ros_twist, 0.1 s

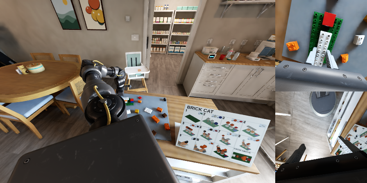R 364 -130 369, 0 0 -100, 0 100 0, 110. L 202 752 63, 0 0 -100, -33 -94 0, 31. Base. Head 67 39. Camera 84 79 690, 30 72 -63, 92 -39 0

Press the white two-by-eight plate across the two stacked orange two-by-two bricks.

right_twist: {linear: {x: 0.000, y: 0.003, z: 0.000}, angular: {x: 0.00, y: 0.00, z: 0.00}}
right_gripper: {position: 0.110}
left_twist: {linear: {x: 0.000, y: 0.000, z: 0.000}, angular: {x: 0.00, y: 0.00, z: 0.00}}
left_gripper: {position: 0.044}
cmd_vel: {linear: {x: 0.000, y: 0.000}, angular: {z: 0.00}}
head: {pan: 0.00, tilt: 0.00}
